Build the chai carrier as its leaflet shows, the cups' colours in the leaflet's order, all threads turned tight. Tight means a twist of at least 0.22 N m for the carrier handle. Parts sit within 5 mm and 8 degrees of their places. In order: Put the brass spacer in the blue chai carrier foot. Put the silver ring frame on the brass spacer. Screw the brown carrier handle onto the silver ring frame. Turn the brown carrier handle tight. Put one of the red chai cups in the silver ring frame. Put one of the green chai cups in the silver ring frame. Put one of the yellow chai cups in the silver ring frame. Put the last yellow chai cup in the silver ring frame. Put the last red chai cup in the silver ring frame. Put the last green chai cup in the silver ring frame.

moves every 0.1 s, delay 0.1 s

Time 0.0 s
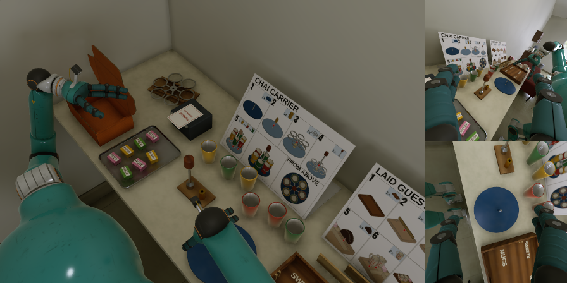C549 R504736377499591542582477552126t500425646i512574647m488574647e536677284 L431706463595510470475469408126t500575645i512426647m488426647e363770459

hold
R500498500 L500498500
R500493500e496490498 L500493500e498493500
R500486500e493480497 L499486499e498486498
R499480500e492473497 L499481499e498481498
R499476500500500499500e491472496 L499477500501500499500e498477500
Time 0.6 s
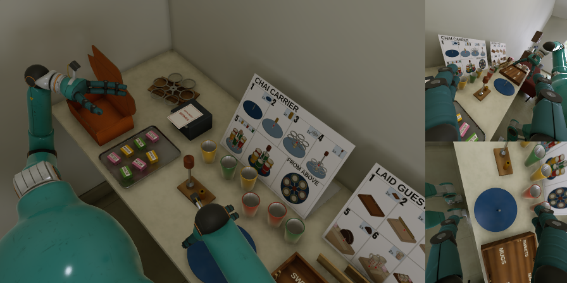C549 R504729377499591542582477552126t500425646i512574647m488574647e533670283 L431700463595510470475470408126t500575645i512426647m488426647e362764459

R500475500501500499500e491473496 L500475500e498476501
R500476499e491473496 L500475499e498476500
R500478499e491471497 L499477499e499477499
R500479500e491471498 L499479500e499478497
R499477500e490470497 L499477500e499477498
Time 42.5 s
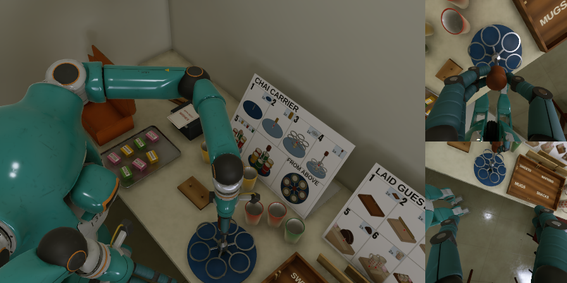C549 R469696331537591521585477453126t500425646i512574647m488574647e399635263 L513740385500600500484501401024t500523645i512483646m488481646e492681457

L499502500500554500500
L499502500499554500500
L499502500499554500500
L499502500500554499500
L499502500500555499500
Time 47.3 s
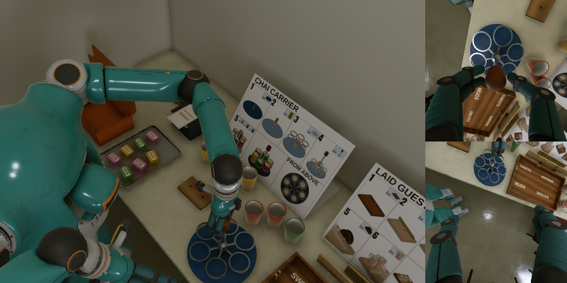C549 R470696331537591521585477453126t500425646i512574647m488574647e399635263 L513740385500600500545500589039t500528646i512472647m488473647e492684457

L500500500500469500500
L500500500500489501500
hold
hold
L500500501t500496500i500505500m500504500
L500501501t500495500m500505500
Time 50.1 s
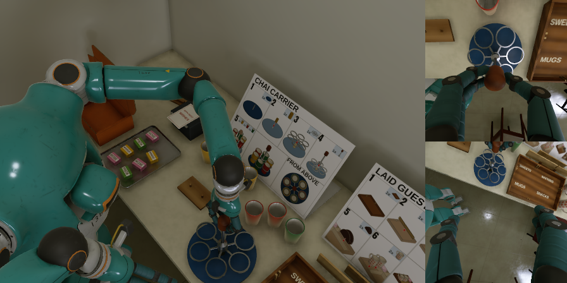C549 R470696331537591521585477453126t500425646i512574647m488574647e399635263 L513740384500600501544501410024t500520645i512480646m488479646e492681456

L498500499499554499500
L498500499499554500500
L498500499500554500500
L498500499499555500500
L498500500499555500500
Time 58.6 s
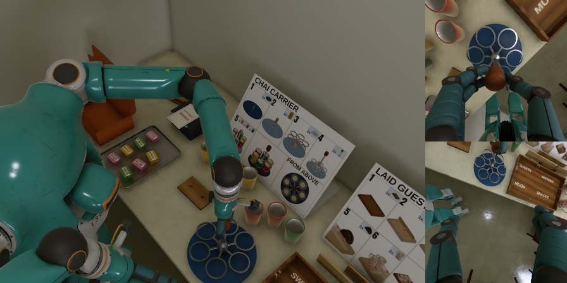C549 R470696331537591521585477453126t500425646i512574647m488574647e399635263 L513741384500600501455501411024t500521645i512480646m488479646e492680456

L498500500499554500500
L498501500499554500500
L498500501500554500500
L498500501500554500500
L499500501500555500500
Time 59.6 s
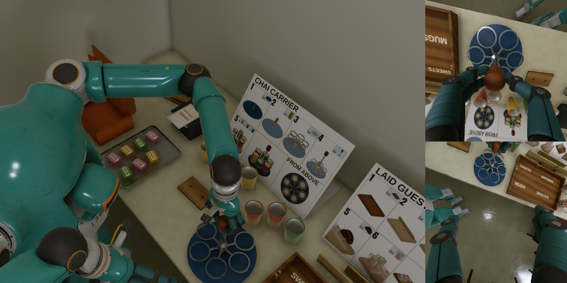C549 R470696331537591521585477453126t500425646i512574647m488574647e399635263 L512741385500600500442500581024t500520645i512480646m488479646e492679458

L500500500
hold
L500500500500500500500
hold
Lt500481493i500515495m500515495
Lt500494498i500505499m500505499
L500499500t500501500i500499500m500499500
Lt500502500i500498500m500498500
Lt500503500i500497500m500497500
Lt500504500i500496500m500496500
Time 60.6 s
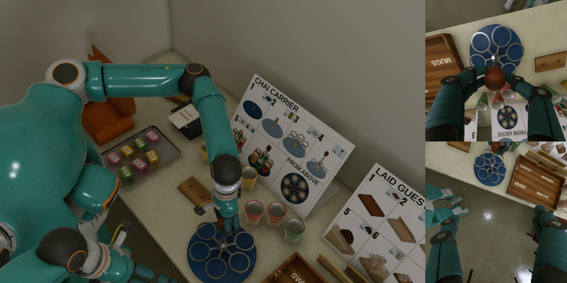C549 R470696331537591521585477453126t500425646i512574647m488574647e399635263 L512741385500600500457500590029t500523645i512477647m488477647e492678458

L500500500500497500500t500505500i500495500m500495500
L499500500500478500500m500497500
L499500500500458501500i500498500
L499500499500450501500
L499500499500448500500
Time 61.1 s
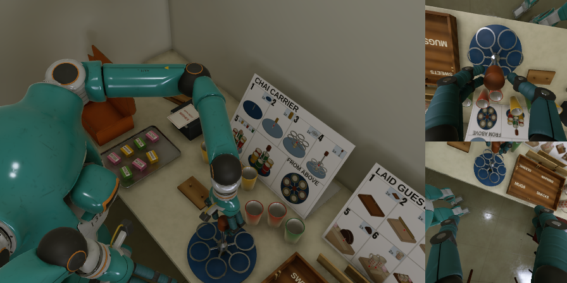C549 R470696331537591521585477453126t500425646i512574647m488574647e399635263 L512741385500600500418500557039t500528645i512472647m488473647e492679458

L500500499500448500500
L500500499500448500500
L500500499500448501500
L500500499500448501500
L501500499500448500500
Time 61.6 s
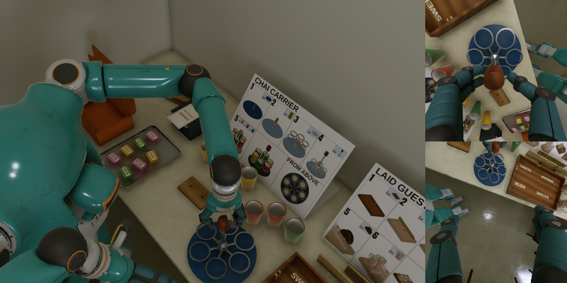C549 R470696331537591521585477453126t500425646i512574647m488574647e399635263 L512741384500600500404500471039t500528645i512472647m488473647e492679457

L501500499500448500500
L501500499500447501500
L501500499500447501500
L500500499501448500500
L501500500501448500500
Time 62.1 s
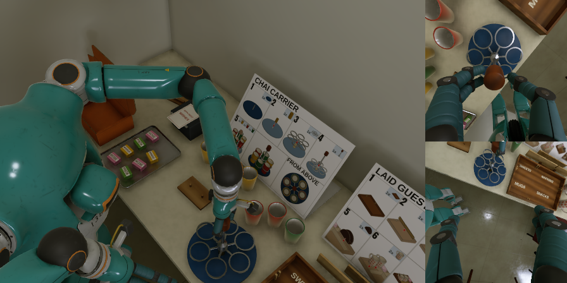C549 R470696331537591521585477453126t500425646i512574647m488574647e399635263 L512741384500600500482500402039t500528645i512472647m488473647e492680456

L501500500500448500500
L501500500500448501500
L501500501500448501500
L501500501500448500500
L501500501500448500500
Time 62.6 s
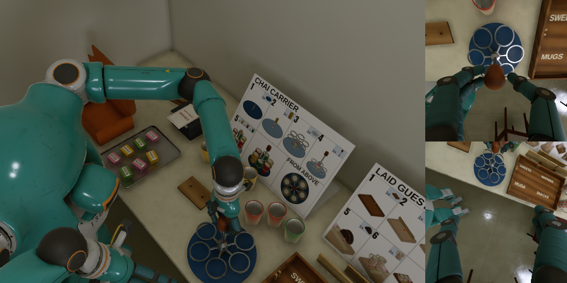C549 R470696331537591521585477453126t500425646i512574647m488574647e399635263 L513741384500600500565500424039t500528645i512472647m488473647e492681456

L501500501500448500500
L500501501500448500500
L500500501500451501500
L500500501500470501500
L500500500500490500500
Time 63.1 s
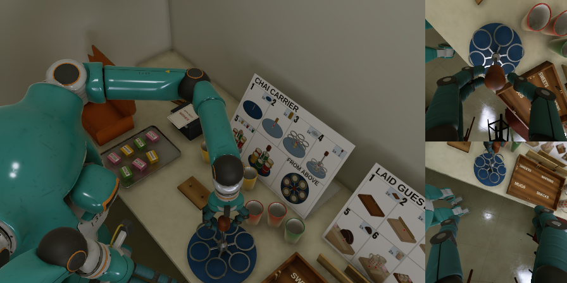C549 R470696331537591521585477453126t500425646i512574647m488574647e399635263 L513741385500600500600500507039t500528645i512472647m488473647e492683457

hold
hold
L500500500t500496500i500505500m500504500
L500501500t500495500i500506500m500505500
Lm500505500
Lt500495500i500506500m500505500
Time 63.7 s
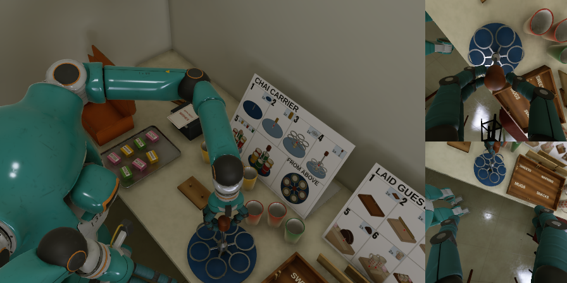C549 R470696331537591521585477453126t500425646i512574647m488574647e399635263 L513741385500600500599500511031t500524645i512477647m488477647e492683457

Lt500495500i500501500m500505500
Lt500498500m500505500
Lt500492497i500508497m500507498
Lt500483493i500516494m500514495
L500502501t500481492i500517494m500515494
L500503500500503500500t500483493i500515495m500513495
L500503500500522500500m500514495
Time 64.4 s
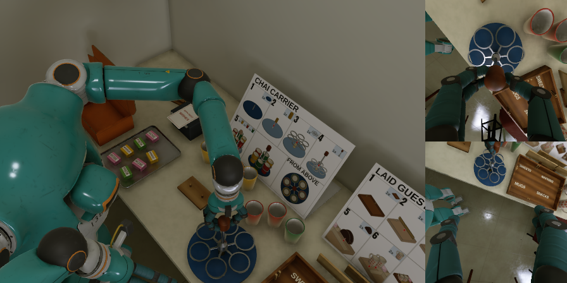C549 R470695331537591521585477453126t500425646i512574647m488574647e399635263 L513741385500600500600500510025t500521645i512479646m488480646e492683457

L500503500500543500500t500481492i500517494m500515494
L500503499500553500500t500478491i500519494m500517494
L500503499500555499500t500476489i500521493m500519493
L500503499500555499500
L499503499500555499500
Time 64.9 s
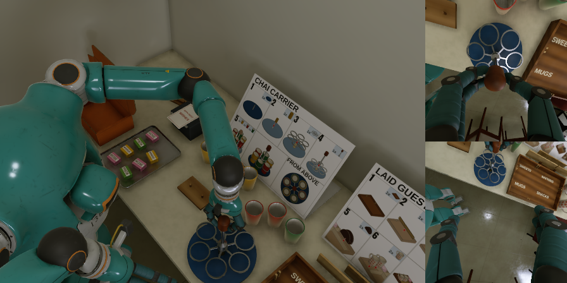C549 R469696331537591521585477453126t500425646i512574647m488574647e399635263 L513741384500600500574500433024t500521645i512479646m488480646e492682457

L499502499500555499500
L499502499500555500500
L499502500500555500500
L499502500499555500500
L499502500499555500500
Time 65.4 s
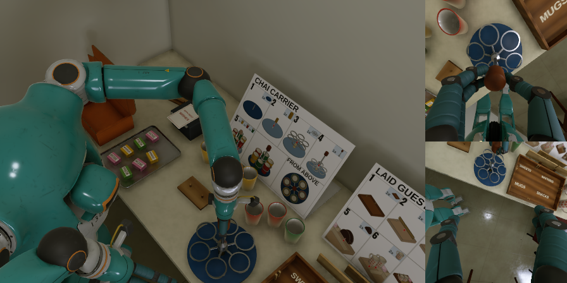C549 R469696331537591521585477453126t500425646i512574647m488574647e399635263 L513741384500600501480501402024t500521644i512479646m488480646e492681456

L499502500500555499500
L499502500500555499500
L499502500500551500500
L499502500499532501500
L499502500499512501500
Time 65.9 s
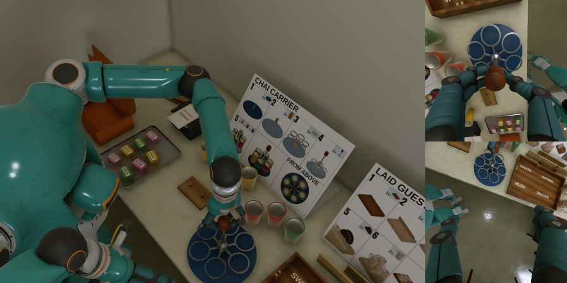C549 R470696331537591521585477453126t500425646i512574647m488574647e399635263 L512741385500600500407500462024t500521644i512479646m488480646e492680457

L499502500500503500500
hold
L499502500500504500500
L499502500500517501500
L499502500500532501500
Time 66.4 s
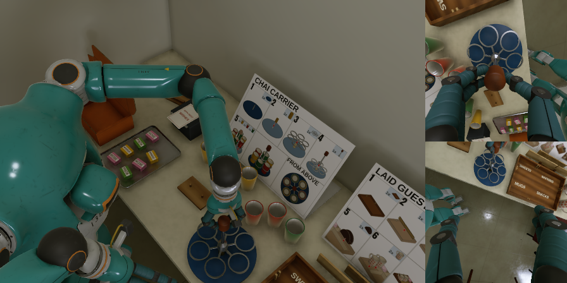C549 R470696331537591521585477453126t500425646i512574647m488574647e399635263 L512741385501600500405501469024t500521644i512479646m488480646e492680457

L499502500500539500500
L499502501500538500500
L499502500500524500500
L499502500
L499502500500503501500
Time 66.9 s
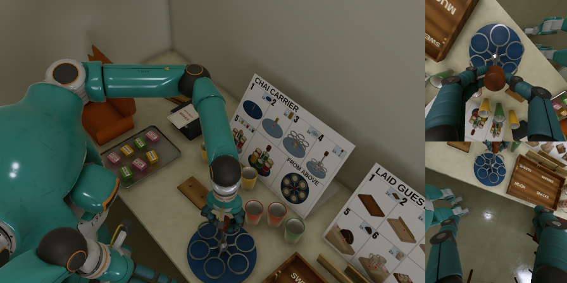C549 R470696331537591521585477453126t500425646i512574647m488574647e399635263 L512741385501600501402501522024t500520644i512479646m488480646e492679457

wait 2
L499500500t500482493i500516495m500515495
L499498500t500494498i500506499m500505499
Lt500501500i500499500m500499500
L499498499t500502500i500498500m500498500
L499495499t500503500i500497500m500497500
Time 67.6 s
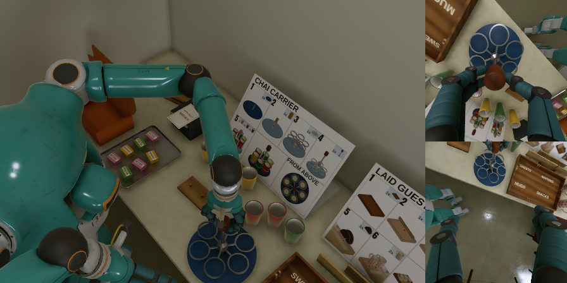C549 R470696331537591521585477453126t500425646i512574647m488574647e399635263 L512741385500600501403500523026t500522645i512478647m488479647e492679457

L500492500t500504500i500497500m500497500
L501492504499498498500t500512500i500489499m500488499
L504495509498494496500t500520500i500481499m500479499
L508500515496489494500t500523501i500478500m500477500
L512504520495484492500i500484500
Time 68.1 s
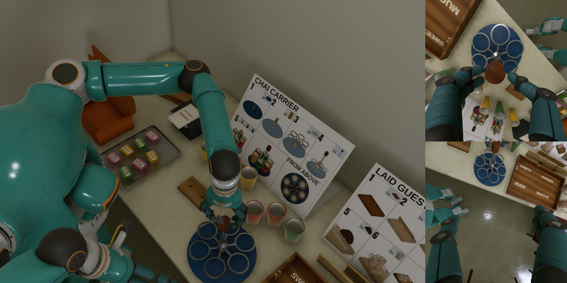C549 R469695331537591521585477453126t500425646i512574647m488574647e399635263 L513738387503600499402503519049t500533645i512467647m488467646e492677460

L517507524493479491500
L521508525491475490500
L523510524490472491500
L524511522489471493500
L524513520489471495500
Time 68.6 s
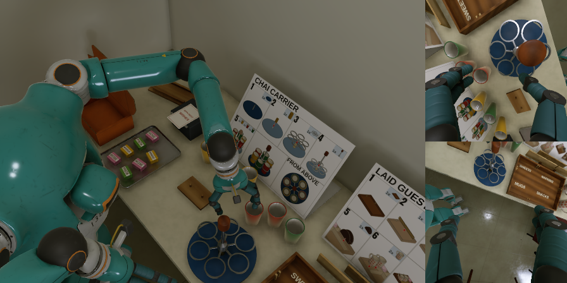C549 R470695331537591521585477453126t500425646i512574647m488574647e399635263 L523741399523597490405520476081t500549646i512452647m488451647e488680477

L523515517489471496500
L525517514489470498500
L528519513489470499500
L531521512490470501500
L532521510490471502500
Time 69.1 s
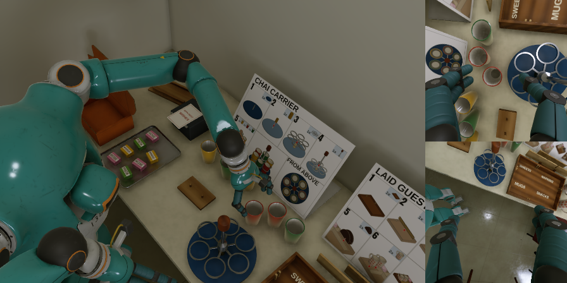C549 R469695331537591521585477453126t500425646i512574647m488574647e399635263 L538750408535593486435514425081t500549646i512452647m488451647e484688483

L530520509492475503500
L525519508494480503500
L516516505497487501500
L508511502499494500500
L503506500
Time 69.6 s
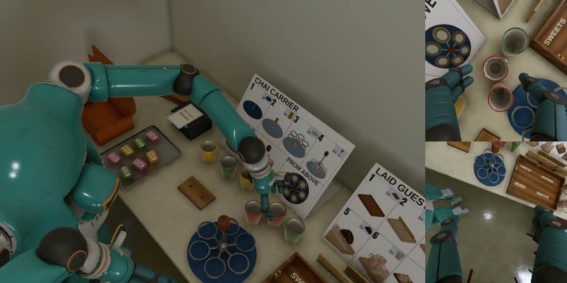C549 R470696331537591521585477453126t500425646i512574647m488574647e399635263 L552761412536593490472500404081t500549646i512452647m488451647e485696477

hold
hold
hold
L502509499t500491500i500508500m500508500
L503518497t500487500i500512500m500512500
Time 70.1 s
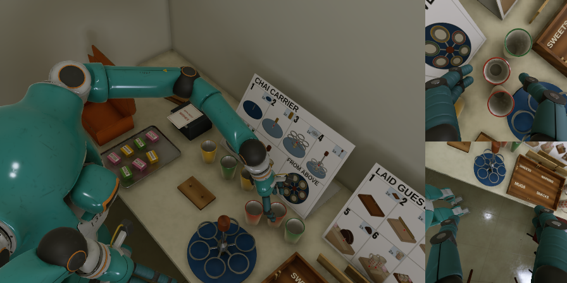C549 R470695331537591521585477453126t500425646i512574647m488574647e399635263 L553762412536593490473500404081t500549646i512452647m488451647e485697476

L504520497i500512500m500512500
L505516499t500491500i500512500m500512500
L503510499t500489500i500512500m500512500
Lt500488500i500512500m500512500
L500501500t500499499i500501500m500504500
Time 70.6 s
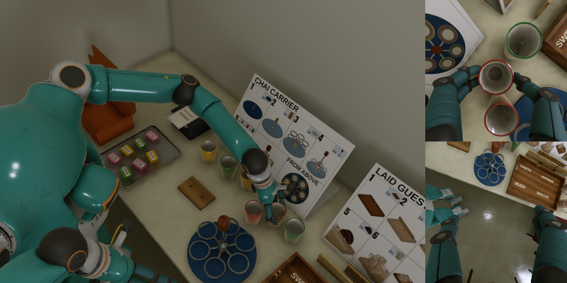C549 R470696331537591521585477453126t500425646i512574647m488574647e399635263 L555771411536593490473500404050t500534646i512467647m488468647e485701473

Lt500495498i500504499m500502499
Lt500491497i500507498m500505498
Lt500487497i500509498m500507498
hold
L500499500i500510498m500508499
L500495500
L500488499500499500500
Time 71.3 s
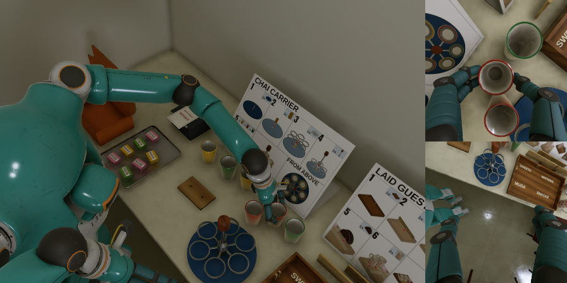C549 R470696331537591521585477453126t500425646i512574647m488574647e399635263 L555771411536593490473500404049t500534645i512468647m488468646e485701473

L499479496500496500500
L497473492500491500500
L493474485500483500500
L489478476500476500500
L484485468500470501500
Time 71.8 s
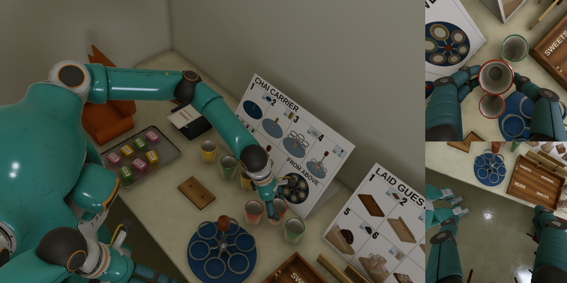C549 R470695331537591521585477453126t500425646i512574647m488574647e399635263 L552759406538593497493500400049t500534645i512468647m488469647e488696468

L480491463500467501500
L479496460500466500500
L479498459500466500500
L480498459500466500500
L481498459500466500500
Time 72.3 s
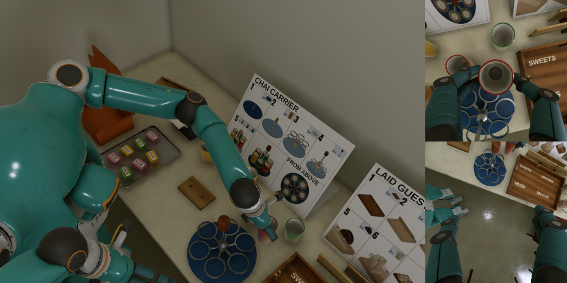C549 R470696331537591521585477453126t500425646i512574647m488574647e399635263 L542755388533593518547500412049t500534645i512468647m488469647e490696445

L480499464500468500500
L479499471500471500500
L477498482500476500500
L476499491500481500500
L483503497500487500500
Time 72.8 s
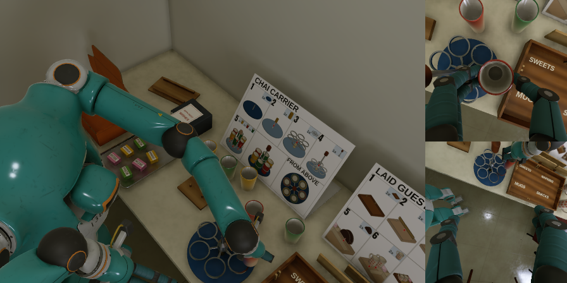C549 R470696331537591521585477453126t500425646i512574647m488574647e399635263 L529754371518592534589500455049t500534645i512468647m488469647e483696417

L491506499500493501500
L497504500
L499501500
hold
hold
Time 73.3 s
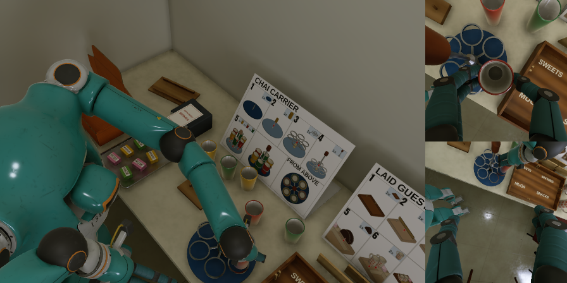C549 R470696331537591521585477453126t500425646i512574647m488574647e399635263 L525755370514593535593500463049t500534645i512468647m488469647e483697417

L499503500
L497508500
L497515501
L497521502
L498523502
L499521500
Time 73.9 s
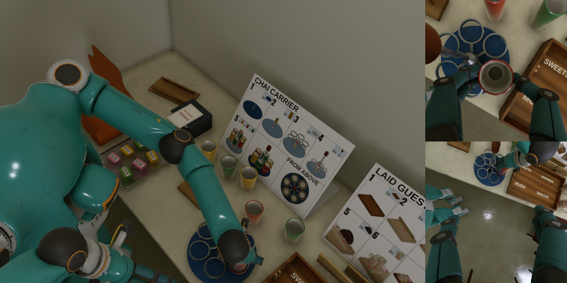C549 R470696331537591521585477453126t500425646i512574647m488574647e399635263 L524763371514593535593500463049t500534645i512468647m488469647e481701417

L500515499
L500509500
L500505501
hold
hold
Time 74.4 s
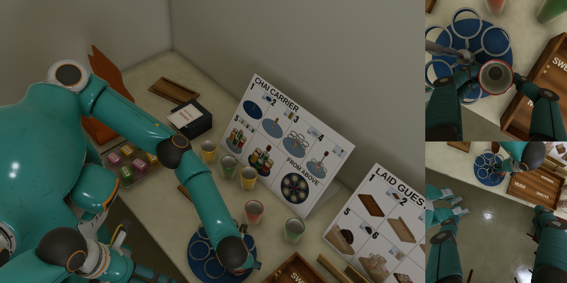C549 R469695331537591521585477453126t500425646i512574647m488574647e399635263 L524768371514593535593500463048t500534645i512468647m488469647e480703416

L500502500t500491499i500507499m500506499
Lt500497500i500502500m500502500
Lt500501500i500499500m500499500
L500501500t500502500i500498500m500498500
L500496500t500503500i500497500m500496500
L500490499499500500500t500504500i500496500m500495500
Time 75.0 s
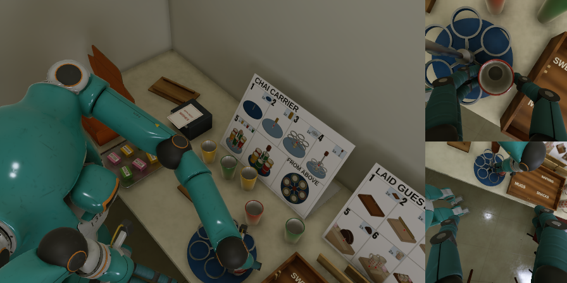C549 R470696331537591521585477453126t500425646i512574647m488574647e399635263 L524769371514593535593500463052t500536645i512466647m488467647e480703416

L502485497498501499500t500512500i500489500m500488500
L507481495496503499500t500513500i500486500m500486500
L515479493492508499500i500489500e507493511
L521480493489513499500e509495518
L524485500488516497500
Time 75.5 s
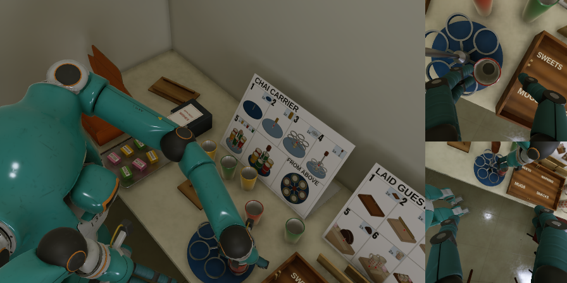C549 R469695331537591521585477453126t500425646i512574647m488574647e399635263 L528759368518595525589495455079t500549646i512453647m488453647e483700419

L526489508488519496500
L528494519489524495500
L530497528491528493500
L532501534497530492500
L533504535503531492500
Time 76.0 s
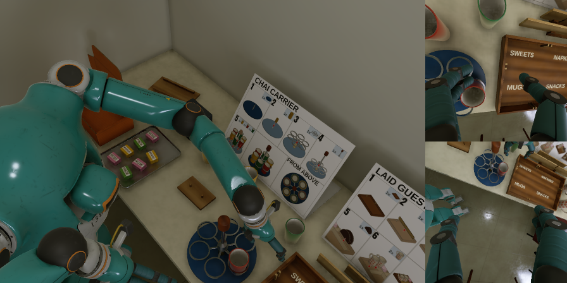C549 R470695331537591521585477453126t500425646i512574647m488574647e399635262 L546755378532595494555477420081t500550646i512452647m488451647e489700446

L532506534509530493500
L531508533514527494500
L527508528515522495500
L521508522514517497500
L514508514510511498500
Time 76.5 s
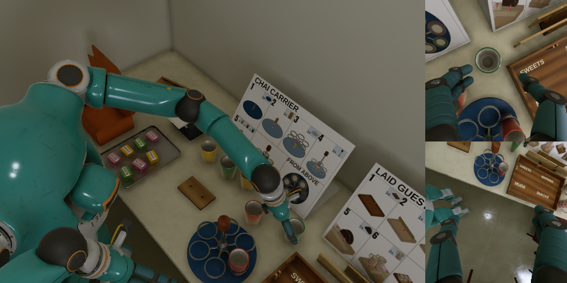C549 R470696331537591521585477453126t500425646i512574647m488574647e399635263 L562760395538592499511495401081t500550646i512452647m488451647e490697451

L508508507506505499500
L503506503
hold
hold
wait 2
L502510500t500490500i500508500m500508500
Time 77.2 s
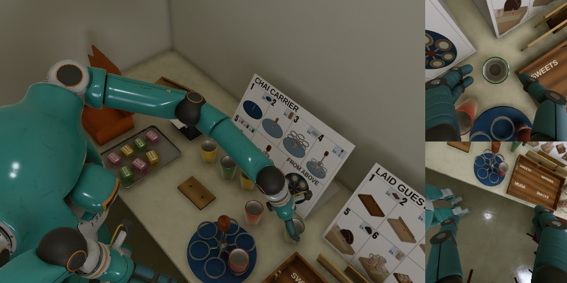C549 R470695331537591521585477453126t500425646i512574647m488574647e399635263 L564762397539592502507500400081t500550646i512452647m488451647e490697449

L505519501t500487500i500512500m500512500
L506521501t500488500m500512500
L505516500t500490500i500512500m500512500
L503510500t500489500i500512500m500512500
L502504500t500489500i500512500m500512500
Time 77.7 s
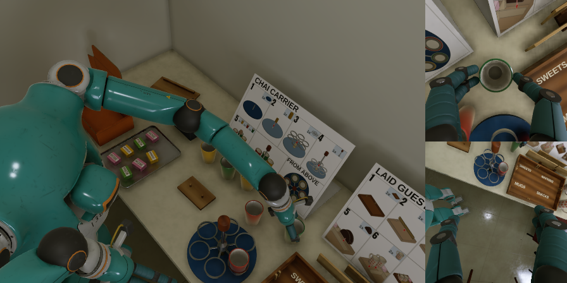C549 R470696331537591521585477453126t500425646i512574647m488574647e399635263 L566770397539592502507500400053t500535646i512465647m488465647e489701444

Lt500499500i500501500m500504500
L500502500t500495499i500503499m500502499
L500502500t500491497i500506498m500505498
Lt500488497i500509498m500507498
Lm500508498
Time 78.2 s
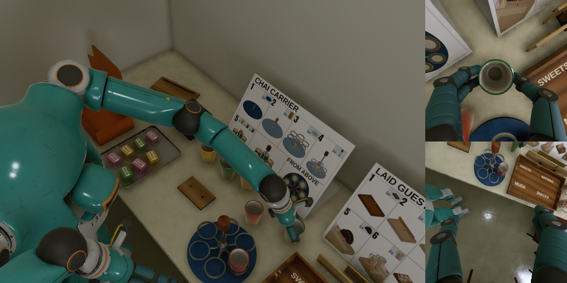C549 R469696331537591521585477453126t500425646i512574647m488574647e399635263 L567771397539592502506500400049t500533646i512467647m488468647e488701444

L500499500t500488497i500510498m500509498
L500495500
L500490500
L498485498
L494482494
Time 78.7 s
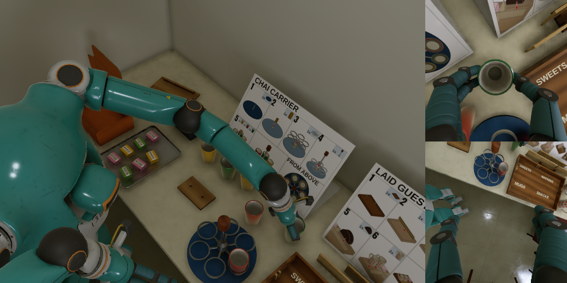C549 R470696331537591521585477453126t500425646i512574647m488574647e399635262 L566768397539592502507500400048t500533645i512467647m488468646e489700445

L486480487500499500500
L478478479500497500500
L472477473500497500500
L468477469500496501500
L465478468500496501500e500496487
